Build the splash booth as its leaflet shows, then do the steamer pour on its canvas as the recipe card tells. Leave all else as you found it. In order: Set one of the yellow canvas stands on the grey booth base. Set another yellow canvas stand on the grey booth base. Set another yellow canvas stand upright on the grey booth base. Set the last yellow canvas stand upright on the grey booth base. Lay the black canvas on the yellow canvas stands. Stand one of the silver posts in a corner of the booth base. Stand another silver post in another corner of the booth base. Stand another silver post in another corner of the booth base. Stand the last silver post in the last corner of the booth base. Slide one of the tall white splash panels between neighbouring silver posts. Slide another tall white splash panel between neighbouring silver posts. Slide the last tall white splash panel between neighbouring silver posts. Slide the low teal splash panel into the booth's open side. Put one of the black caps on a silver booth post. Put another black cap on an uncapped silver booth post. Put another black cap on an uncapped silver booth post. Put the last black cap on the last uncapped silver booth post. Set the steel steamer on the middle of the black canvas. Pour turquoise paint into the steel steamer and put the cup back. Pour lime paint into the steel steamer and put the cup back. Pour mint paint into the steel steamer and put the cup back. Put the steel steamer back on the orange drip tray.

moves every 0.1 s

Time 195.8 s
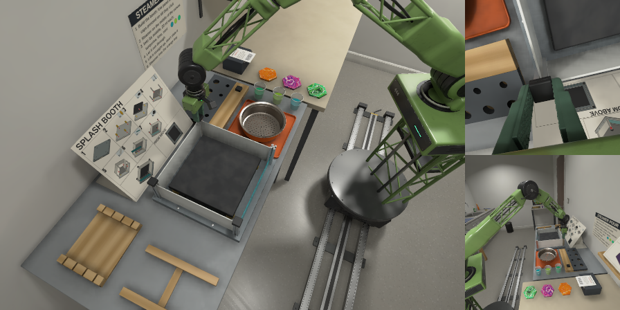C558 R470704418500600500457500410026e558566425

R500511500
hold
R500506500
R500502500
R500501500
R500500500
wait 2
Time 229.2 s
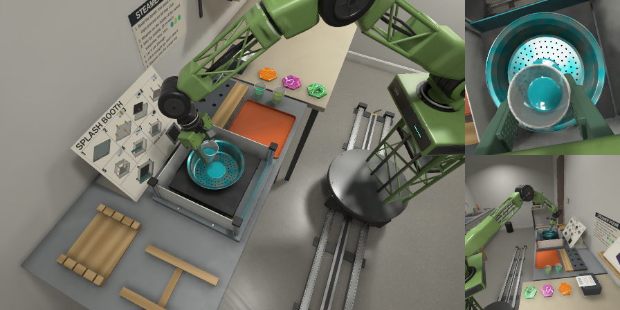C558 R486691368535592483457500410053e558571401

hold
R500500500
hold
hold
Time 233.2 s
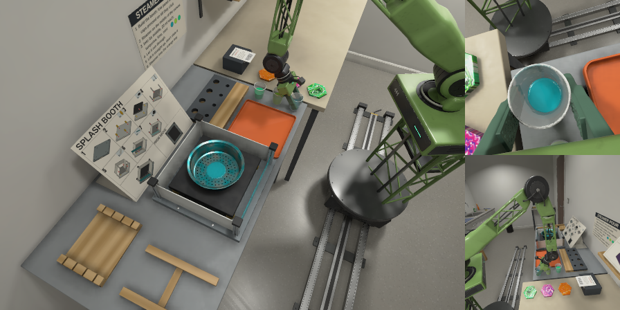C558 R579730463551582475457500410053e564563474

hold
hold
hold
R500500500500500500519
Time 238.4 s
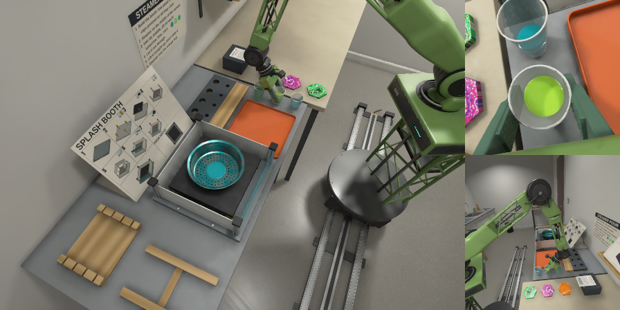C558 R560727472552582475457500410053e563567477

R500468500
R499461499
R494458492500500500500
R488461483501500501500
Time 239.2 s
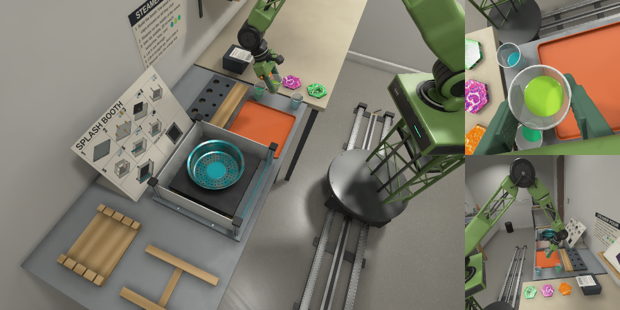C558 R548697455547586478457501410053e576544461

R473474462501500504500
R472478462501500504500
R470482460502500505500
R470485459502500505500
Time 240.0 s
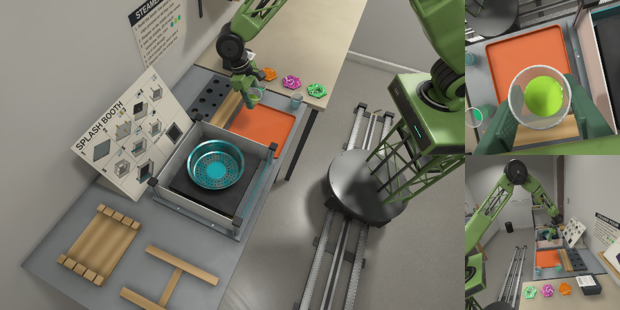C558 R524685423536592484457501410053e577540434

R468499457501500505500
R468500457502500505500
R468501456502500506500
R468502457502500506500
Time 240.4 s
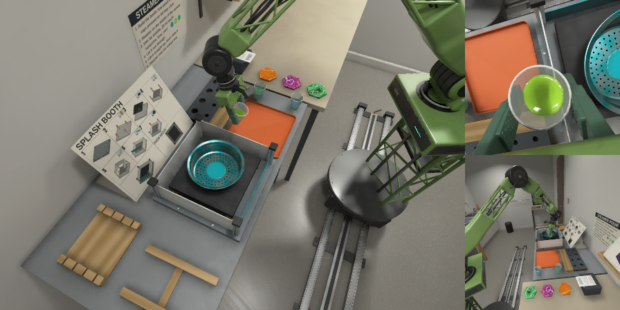C558 R510685404529595487457500409053e574545422

R469502457502500505500
R468504457502500505500
R468506457502501505500
R469508458502501505500
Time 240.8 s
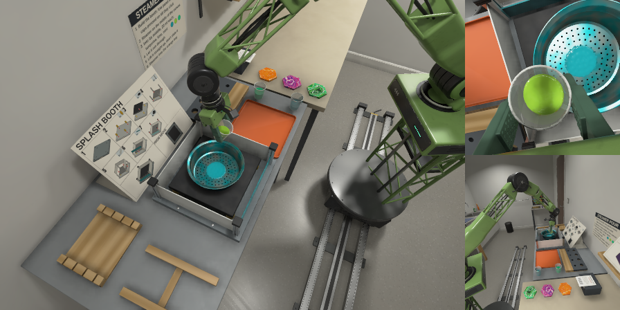C558 R494687384522597490457501410053e570552410

R471512460502500505500
R474513464501500505500
R480512473501500504500
R487510483
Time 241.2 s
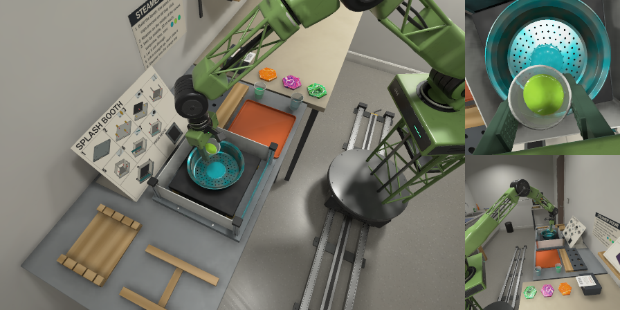C558 R484692370517598493457500410053e565562400

R493506493
R498502498500500501500
hold
hold
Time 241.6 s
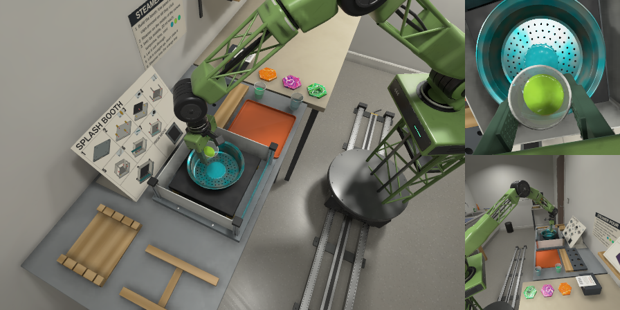C558 R484693369516598493457500410053e564563398

R498501501501500503500
R498503501503500506500
R498504502505500511500
R496506502507500514500
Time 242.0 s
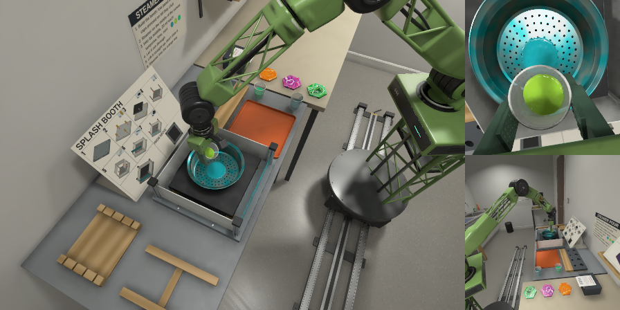C558 R482695370504600498457500410053e566561397

R495505503508500516500
R495505502508500517500
R496505502508500518500
R497503501508500517500
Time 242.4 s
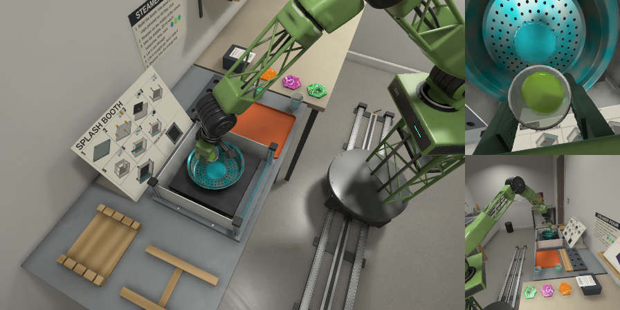C558 R480697370480598510457500410053e571556392

R498501501507500515500
R498499501506500514500
R499498501506500513500
R499497501506500512500
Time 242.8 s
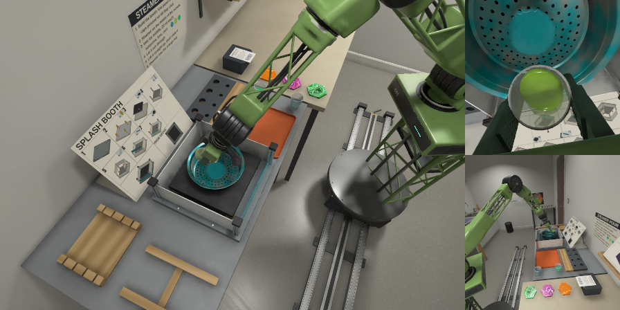C558 R480697371462591518457500410053e575553388

R499496500506500512500
R499496500505500510500
R499496500504500508500
R499498501502500506500
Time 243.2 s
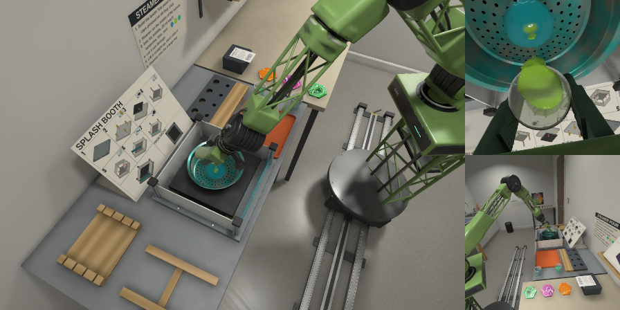C558 R479696371450583524457500410053e577552384

hold
hold
hold
hold
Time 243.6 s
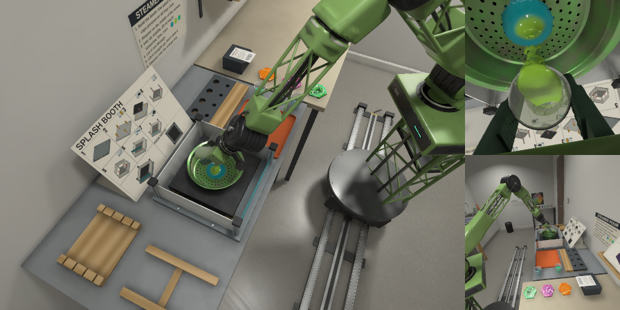C558 R479695371449582524457500410053e578552383

hold
hold
hold
hold
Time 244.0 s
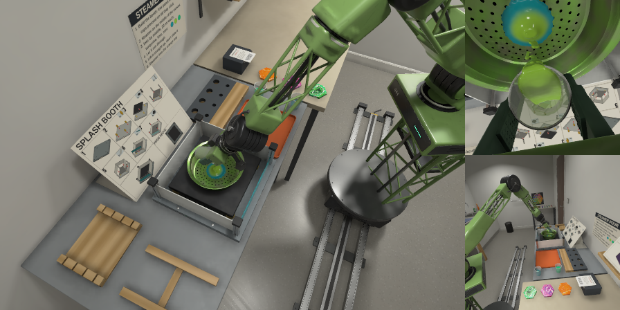C558 R479695371449583524457500410053e578552383

hold
hold
hold
hold
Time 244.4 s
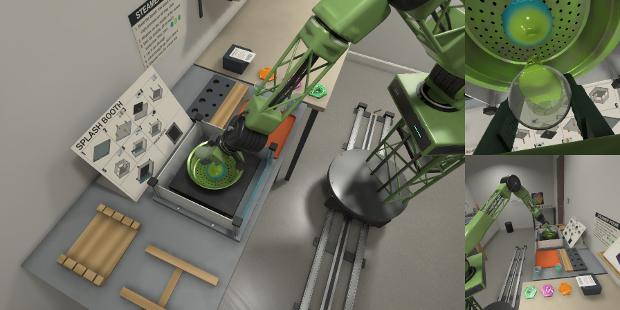C558 R479695371449583524457500410053e578552383

hold
hold
hold
hold
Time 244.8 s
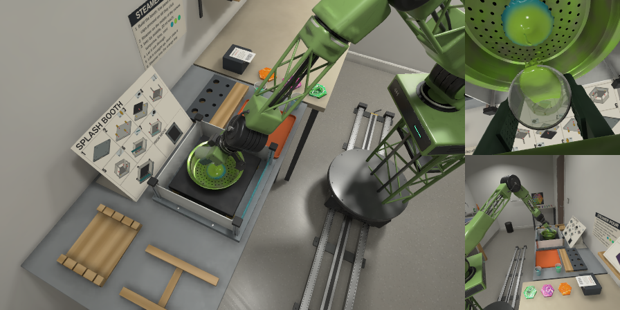C558 R479695371449583524457500410053e578552383

hold
hold
hold
R500500500500500498500
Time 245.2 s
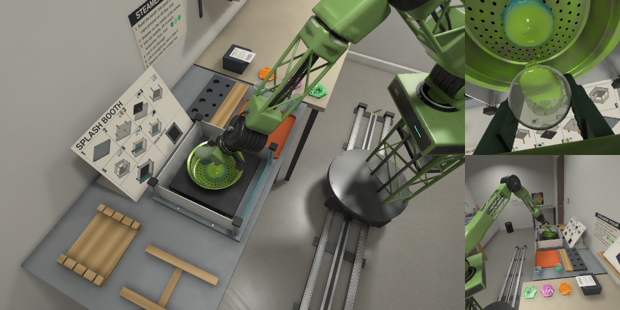C558 R479695371449583524457500410053e578552383

R500501500499500496500
R500503500497500493500
R501503500495500491500
R501503500495500489500
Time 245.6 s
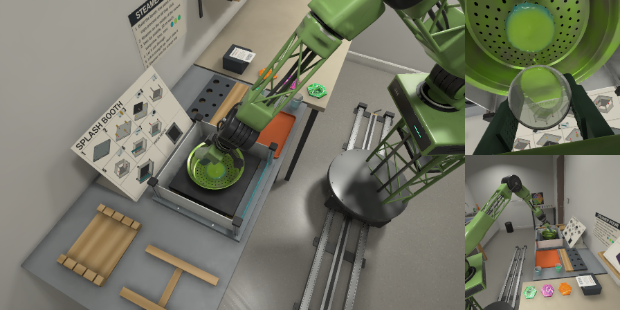C558 R480697371458589520457500410053e576553386

R501502500495500488500
R501502499494500488500
R502501499494500488500
R503499499493500486500
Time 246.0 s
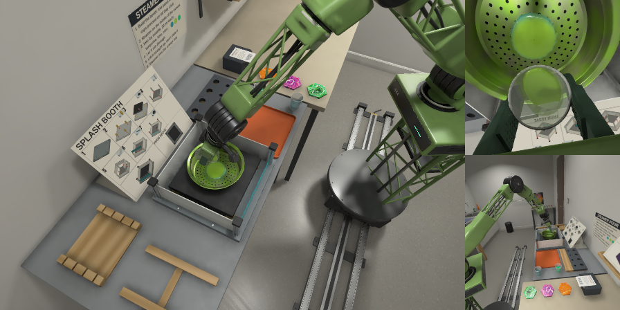C558 R480697371475596512457500410053e574554390

R503498498492500484500
R504496498492500483500
R504494498492500483500
R504493498492500483500
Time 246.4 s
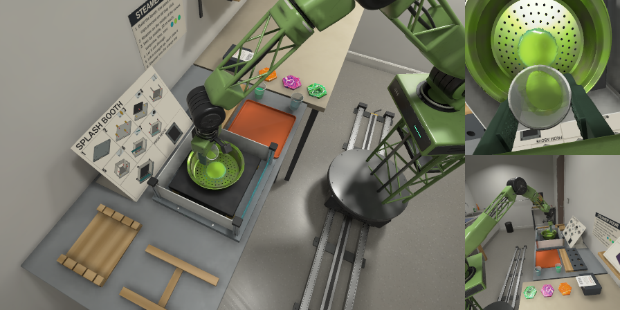C558 R482695370496600502457500410053e569558395

R505494498492500483500
R506496498493500483500
R506495498493500484500
R505495497493500484500
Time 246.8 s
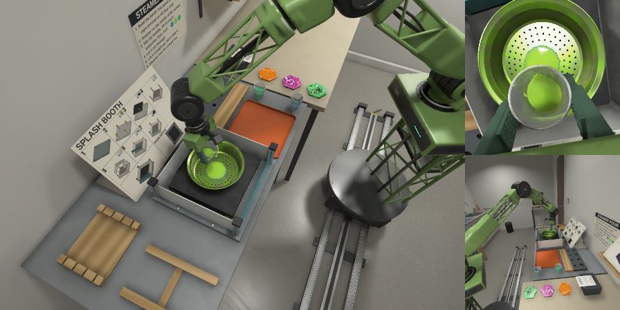C558 R484692368522597490457500410053e563564399

R505496498493500486500
R503498499495500489500
R503498500497500493500
hold
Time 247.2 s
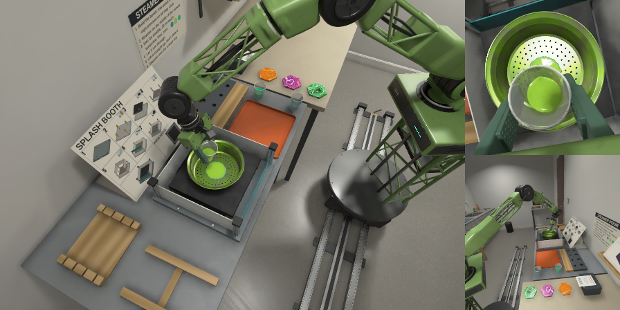C558 R485691368535592483457500410053e558571401

hold
hold
hold
hold
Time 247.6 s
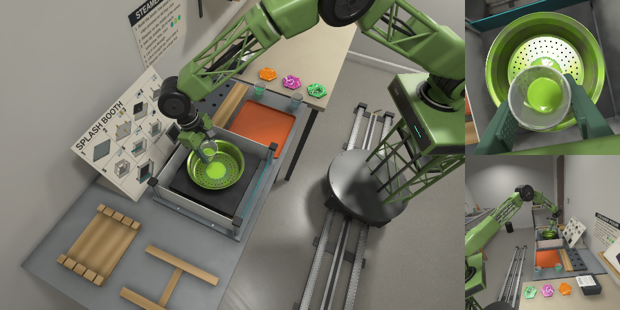C558 R485691368535592483457500410053e558571401

hold
hold
hold
R506498507500500499500
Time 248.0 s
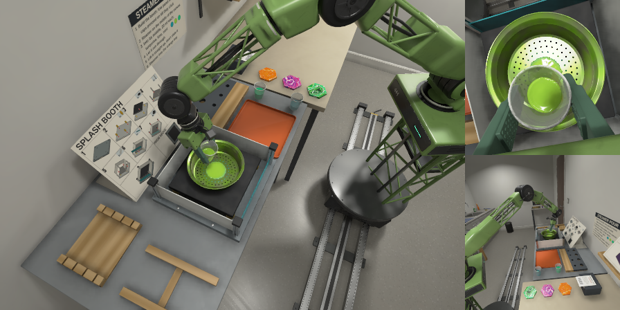C558 R485691368535592483457500410053e558571401

R512495516
R518493527499500499500
R524492535499500498500
R528494540499500497500
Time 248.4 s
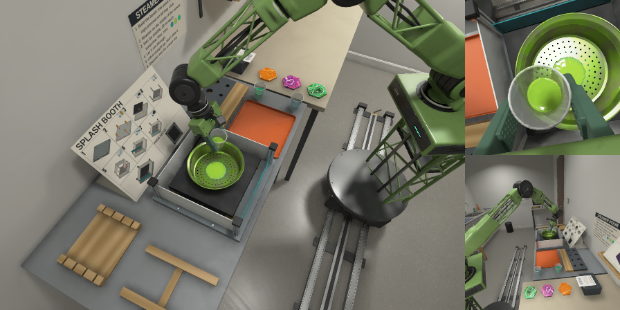C558 R494689380537591482457500410053e562564408

R530494542
R530496544499500497500
R531497544499500497500
R530499544499500497500
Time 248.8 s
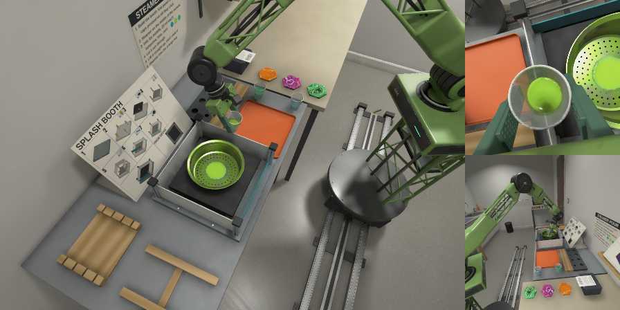C558 R508688399540589480457499410053e567554419

R531499544
R530499544500500497500
R531499544499500497500
R530501543499499497500
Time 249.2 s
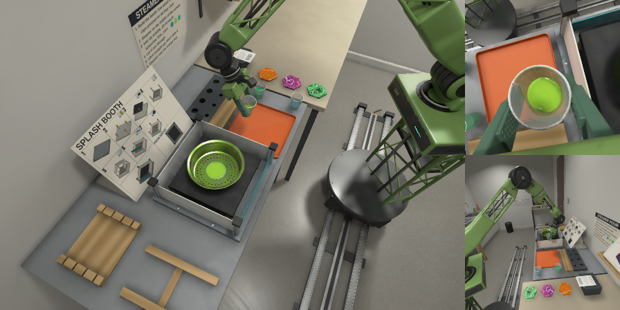C558 R521688417543588479457499410053e571547431

R530501543499499497500
R530504543
R530507544500500497500
R530509543499500497500
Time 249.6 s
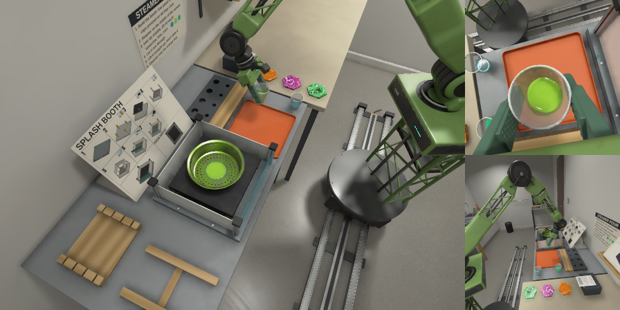C558 R534690436546586478457500410053e574543443

R529512542
R528516541499500498500
R527519540500500498500
R526524539500500497500
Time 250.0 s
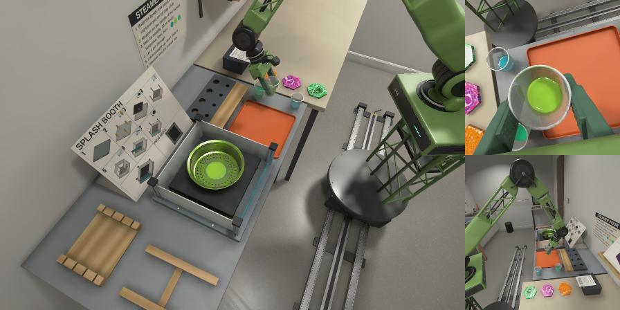C558 R547697453549584476457500410053e575544456

R527525537
R526527537499499498500
R524528535499499498500
R519529528500500498500
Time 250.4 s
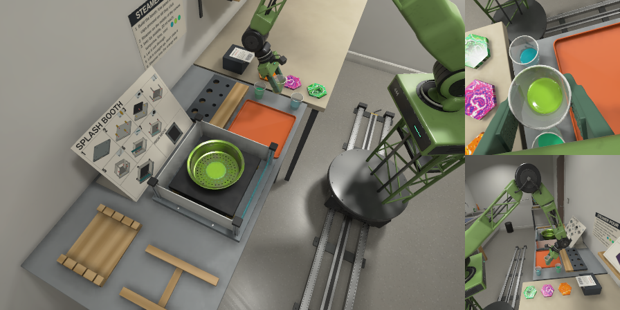C558 R557709468551582475457499410053e572551470

R513531519
R506534509
R502535503500500500500
R500530500
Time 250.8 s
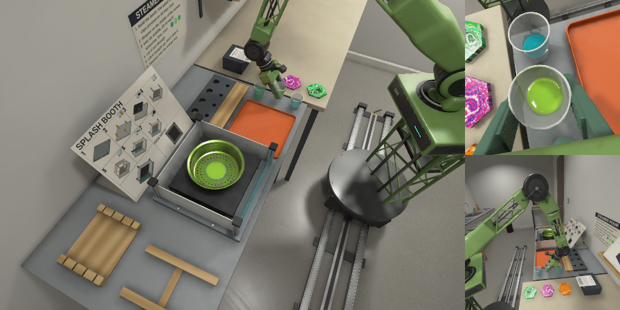C558 R560723472552582475457500410053e566561476

R500523500
R500516500
R499510500
hold
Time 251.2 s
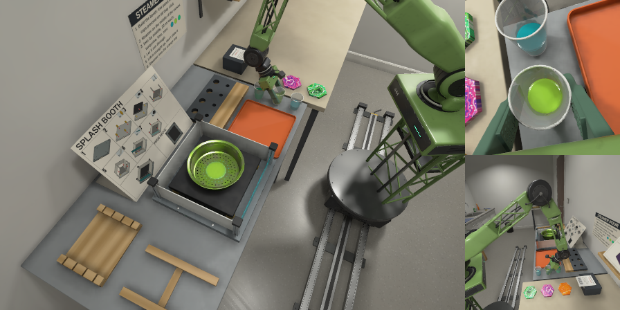C558 R560729472552582475457500410053e562568477

R500501500
hold
hold
R500500500500500500519
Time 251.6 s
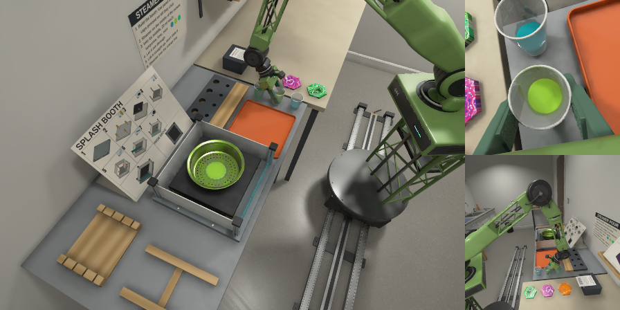C558 R560730472552582475457500410053e562568477

hold
hold
hold
hold
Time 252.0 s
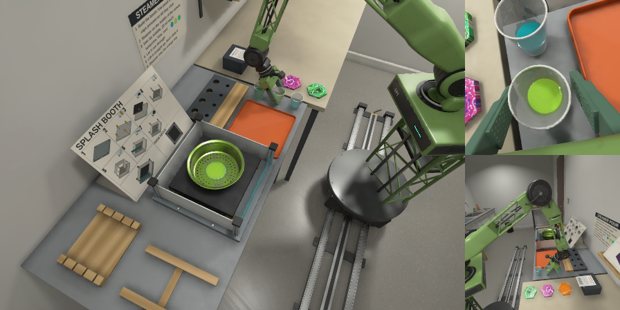C558 R560730472552582475457500410072e562568477

hold
hold
hold
R498492501
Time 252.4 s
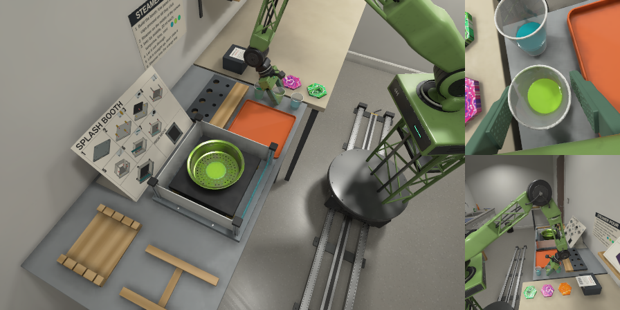C558 R560730472552582475457500410072e562568477

R495482502
R491470504
R486464506
R474467510
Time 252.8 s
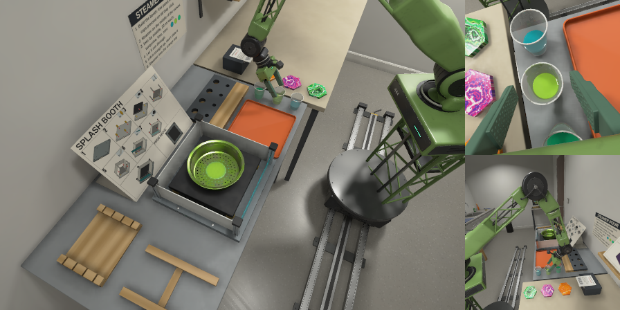C558 R555716474551582475457500410072e567560476

R461476514
R454489516
R456499516
R470508511
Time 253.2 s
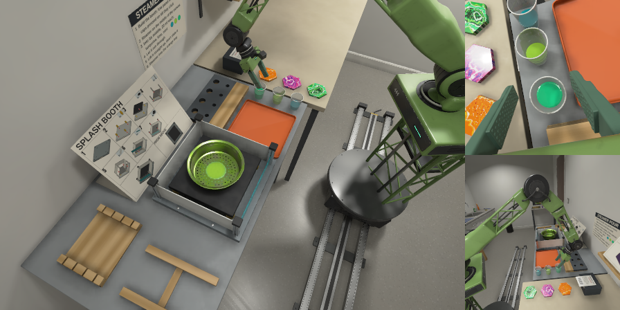C558 R537712481552582475457500410072e566562478

R484513505
R495510501
hold
hold
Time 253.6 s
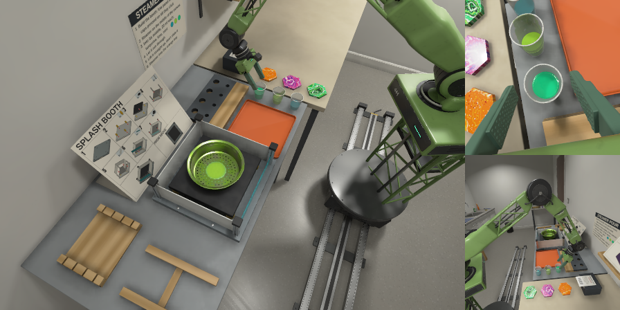C558 R535715481552582475457500410072e563567479

R500500500
R500502500
R503509499
R505518498
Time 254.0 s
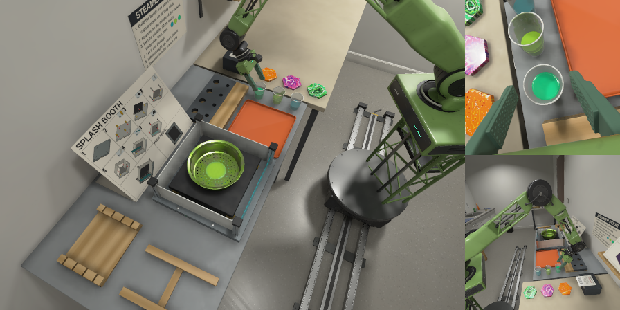C558 R535718481552582475457500410072e562568479

R507525497
R508527496
R507523497
R505517498
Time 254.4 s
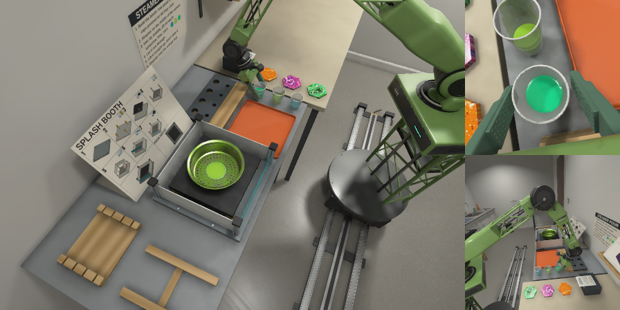C558 R538728480552582475457500410072e559574480

R503509499
hold
R500500500
R499500500500500500475
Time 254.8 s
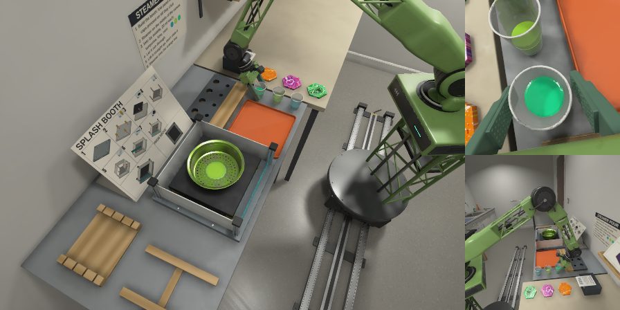C558 R539730480552582475457500410072e558576480

hold
R500500500
hold
hold
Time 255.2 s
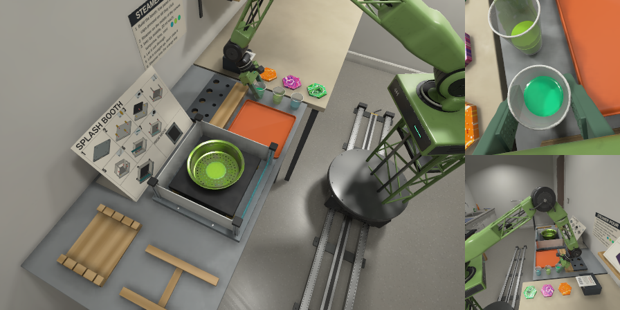C558 R539730480552582475457500410053e558576480

hold
hold
R500500500500500500490
hold
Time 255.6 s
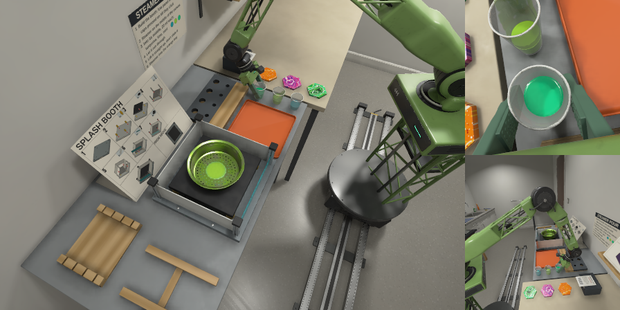C558 R539730480552582475457500410053e558576480

hold
hold
hold
R500491500
